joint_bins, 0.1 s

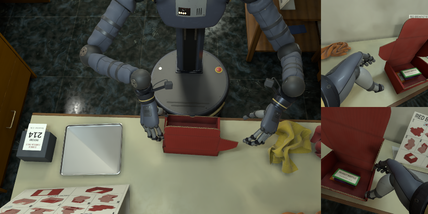R joints 57 36 -53 107 45 -78 69, 582 -87 103, 0 38 -92, 100 -8 -3, 80, tips 15 -1 124, 21 95 126, 4 94 125, -13 95 121, -27 94 107. L joints 31 37 -8 102 65 -73 32, 591 222 133, 4 -64 -76, -100 2 -7, 80, tips 14 1 124, 21 -94 125, 4 -95 125, -13 -94 122, -27 -94 107. Torso joints 614. Base. Camera 1015 6 1218, -42 -9 -90, -7 100 -7

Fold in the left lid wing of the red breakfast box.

128 129 128 130 128 127 129 212 128 128 128 128 127 127 128 128 128 128 128 128 128 128 128 128 128 128 128 128 128 128 212 128 128 128 128 128 128 128 128 128 128 128 128 128 128 128 128 128 128 128
